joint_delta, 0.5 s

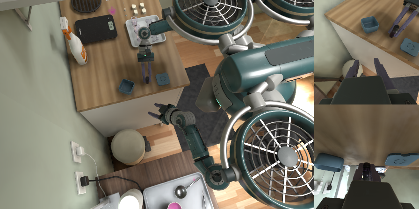R joints 22 60 -29 77 111 -75 91, 335 -254 29, 12 71 -69, -99 17 0, 17. L joints 65 23 -89 109 42 -54 44, 351 -79 63, 36 -56 -75, -79 -61 7, 40. Torso joints 625. Camera 463 205 954, -14 -32 -94, -96 28 5

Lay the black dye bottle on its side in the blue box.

R700477405638247421590483
